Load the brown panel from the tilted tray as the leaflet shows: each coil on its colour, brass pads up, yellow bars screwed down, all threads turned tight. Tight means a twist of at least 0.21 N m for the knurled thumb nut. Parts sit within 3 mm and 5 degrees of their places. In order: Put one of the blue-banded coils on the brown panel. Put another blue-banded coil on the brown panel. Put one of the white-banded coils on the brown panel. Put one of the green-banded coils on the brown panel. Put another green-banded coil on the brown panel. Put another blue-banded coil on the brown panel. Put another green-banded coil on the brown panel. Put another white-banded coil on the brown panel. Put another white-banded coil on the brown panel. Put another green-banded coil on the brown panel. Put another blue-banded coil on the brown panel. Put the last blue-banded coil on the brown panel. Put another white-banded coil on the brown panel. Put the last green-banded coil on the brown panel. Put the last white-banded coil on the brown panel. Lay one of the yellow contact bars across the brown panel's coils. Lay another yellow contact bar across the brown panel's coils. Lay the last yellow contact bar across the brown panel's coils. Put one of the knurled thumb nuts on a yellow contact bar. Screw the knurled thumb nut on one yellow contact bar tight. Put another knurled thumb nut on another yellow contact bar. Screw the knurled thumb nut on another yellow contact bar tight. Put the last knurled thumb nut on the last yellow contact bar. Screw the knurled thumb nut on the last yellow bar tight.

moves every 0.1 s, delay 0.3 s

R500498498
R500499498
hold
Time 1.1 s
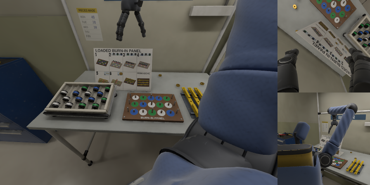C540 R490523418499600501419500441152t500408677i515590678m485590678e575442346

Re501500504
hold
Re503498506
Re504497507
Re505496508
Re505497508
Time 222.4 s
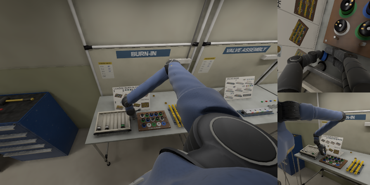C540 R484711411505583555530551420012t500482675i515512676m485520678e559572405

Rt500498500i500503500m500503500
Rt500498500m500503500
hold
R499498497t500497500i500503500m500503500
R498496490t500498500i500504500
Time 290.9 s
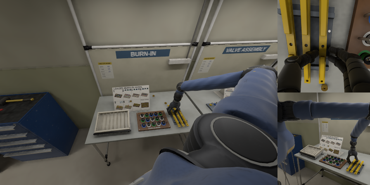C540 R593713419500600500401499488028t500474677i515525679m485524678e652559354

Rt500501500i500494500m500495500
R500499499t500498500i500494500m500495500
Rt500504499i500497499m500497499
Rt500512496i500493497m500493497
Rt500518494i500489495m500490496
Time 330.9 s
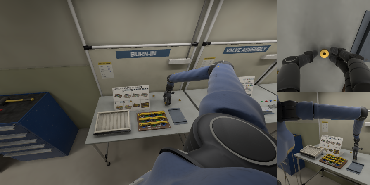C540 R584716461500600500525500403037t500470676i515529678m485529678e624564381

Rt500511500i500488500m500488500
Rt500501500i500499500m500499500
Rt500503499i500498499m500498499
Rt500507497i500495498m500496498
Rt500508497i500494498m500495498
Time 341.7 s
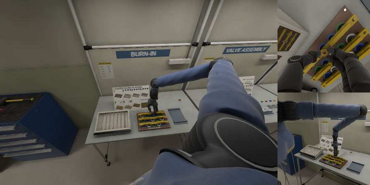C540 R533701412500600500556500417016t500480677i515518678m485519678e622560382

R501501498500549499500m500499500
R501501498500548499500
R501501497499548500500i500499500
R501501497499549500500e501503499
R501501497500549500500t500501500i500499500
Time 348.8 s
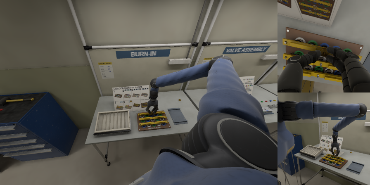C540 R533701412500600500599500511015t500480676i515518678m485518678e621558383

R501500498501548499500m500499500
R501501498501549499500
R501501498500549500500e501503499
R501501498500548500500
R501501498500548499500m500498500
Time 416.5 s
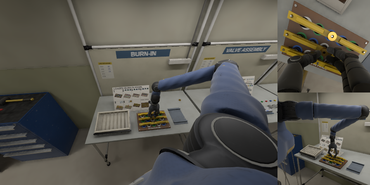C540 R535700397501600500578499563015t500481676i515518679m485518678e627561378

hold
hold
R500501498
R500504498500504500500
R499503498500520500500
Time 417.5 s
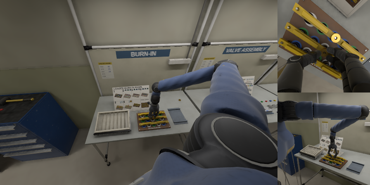C540 R534701397501600500587500549015t500481676i515518678m485518678e627562379

R501501499500548499500
R501501499500548499500
R501501499500549500500m500499499
R501501498500549500500e500501499
R501501498500548499500
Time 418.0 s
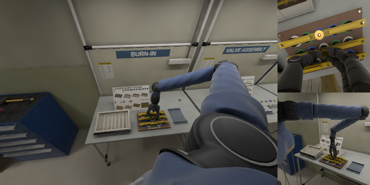C540 R534701397501600500593499462015t500480677i515518678m485519679e627563378

R500501498500548499500
R501501498500549499500
R501501498500549499500
R501501498500548499500e502502499
R501501497500548500500
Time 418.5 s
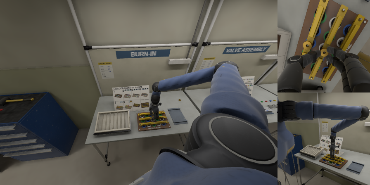C540 R535701398500600500528500404016t500480677i515518678m485518678e628563378

R500501497500548500500
R500501497500548500500t500501500i500500499e499500500
R500501497500549499500
R500501497499549500500
R500501497499548500500
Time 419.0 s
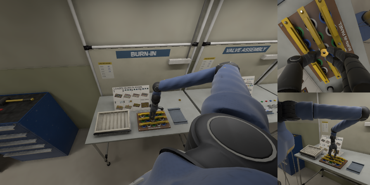C540 R535701398499600500443500418016t500479677i515518678m485518678e629564377

R500501497500548500500t500502500
R500501497500548500500
R499501497500548500500i500499501e500500500
R499501497500549500500t500502500i500499501m500500501
R498501497500549500500
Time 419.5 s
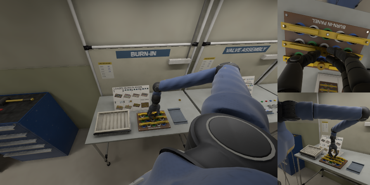C540 R535701397499600500400499493016t500480677i515518678m485518678e630565376

R499501497500548500500
R499501498500548500500
R498501498500548500500e500501500
R498501498500549500500
R498501498501549500500t500502499
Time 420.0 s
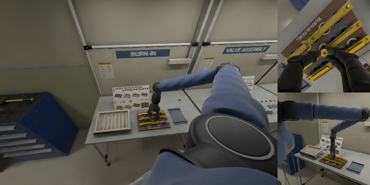C540 R535701397500600500432499573016t500480677i515518678m485518679e630565376

R499501498501547500500m500500499
R499501499500532500500i500499499
R499501499500513500500e497498502
Rt500502500
hold
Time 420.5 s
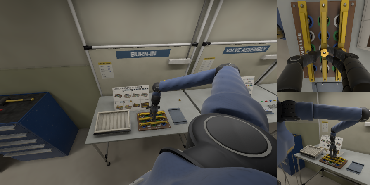C540 R535701397500600500506500600016t500480676i515518678m485518678e630566376

Rt500501500i500501500m500502500
R499498499t500500499
R499495499500499500500t500499500i500501500
R500495499500485500500i500501500
R500496499500466500500
R500498498500455500500t500499500
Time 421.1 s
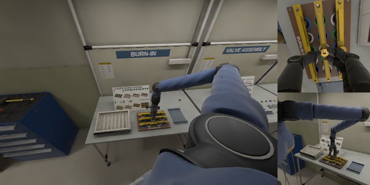C540 R535701397500600500508500600017t500480676i515519678m485520678e629565377

R500498498500452500500
R500498499500452501500
R500498500500452501500e501498499
R501499499500452500500
R500498499500453500500
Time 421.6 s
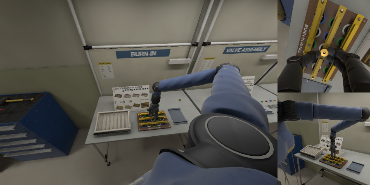C540 R535700396500600500442500582019t500479676i515520678m485520678e630565376

R500499499500453501500e501499499
R500499499500452501500
R499498499500452500500
R500498499500453500500e499498501
R499499499500453500500
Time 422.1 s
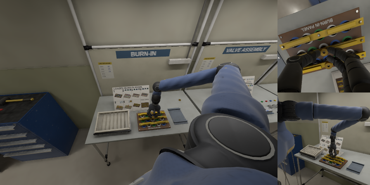C540 R535700397499600500400499506019t500479676i515520678m485520678e630564376

R499499499500452501500
R499498499500452501500
R500498499500453500500e498497502
R499499498500453500500
R498498499500452501500
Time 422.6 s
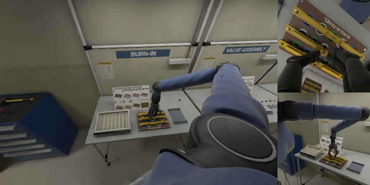C540 R535700397499600499433499426019t500479676i515520678m485520678e630564376

R499498499500452501500
R499498499501452500500
R499499498501453500500e499496502
R499499498500453500500
R499498499500452500500t500502500i500498500m500498500
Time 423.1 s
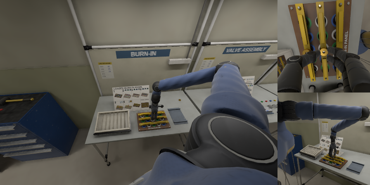C540 R535700397500600499516499401019t500479676i515520678m485520678e629563377

R500499498500452500500m500499500
R500499498500453501500t500501500
R499498497500453501500t500502500i500498500m500499500e500497500
R499498497500452500500t500505498i500496499m500496499
R499498498500452500500t500500501i500500501m500499500
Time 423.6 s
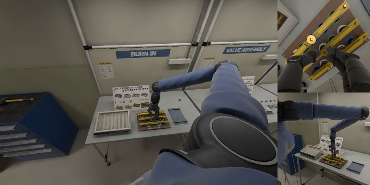C540 R535700397501600500587499450016t500480676i515519678m485519678e628563378

R501499498500453500500t500499500i500501500
R501499498500453500500
R500498498500452500500t500499500e501497500
R500498498500452501500
R500498499500465501500
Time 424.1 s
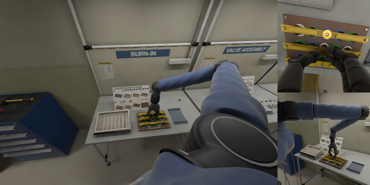C540 R535700397501600500593499536014t500481676i515518678m485518678e628562378

R500499499500484500500
hold
hold
hold
R499501498
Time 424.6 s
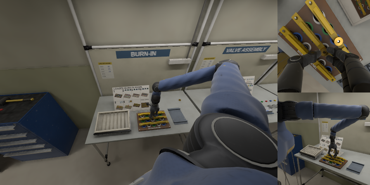C540 R535700397500600501557499582015t500481676i515518678m485518678e627561378

R499504498500503500500
R500503499500520500500
R500501499500538500500
R500501499500547500500e499502500
R500501499500548499500
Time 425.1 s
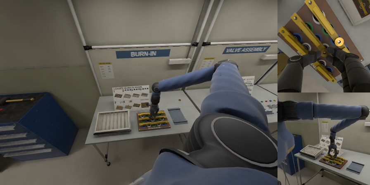C540 R534701397500600500566499575015t500481676i515518678m485518678e627562379

R500501499500548499500
R500501498500549499500i500500501m500499501
R501501498500549499500t500500501e501499500
R501501498501548500500
R501501498501548500500t500500501
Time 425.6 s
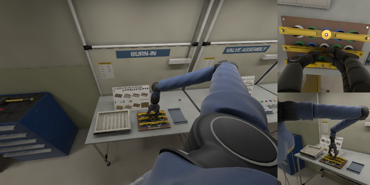C540 R534701397501600500600499496016t500481676i515518678m485519678e627563379

R501501498500549499500
R501501498499549499500i500501500
R500501498500548500500m500499499
R500502497500548500500m500498499e501500499
R500501497500548499500
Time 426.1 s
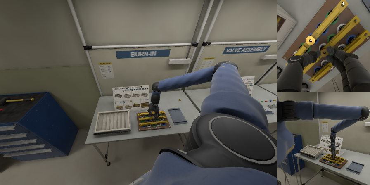C540 R534701398500600499560499420016t500480677i515518678m485519679e628564378

R500501497500548499500t500501499
R500501497500549500500
R501501498500549500500
R501501497500548500500e500501499
R501501497500548499500t500502500
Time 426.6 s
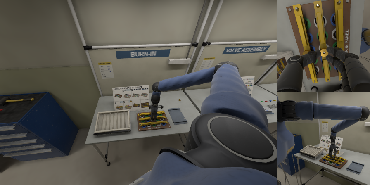C540 R535702398500600500475500403016t500479677i515518678m485518678e629564377

R500501497500548500500
R500501497500548500500
R500501497500549500500
R500501497499549500500t500503499e500500500
R500501497499548500500m500500499
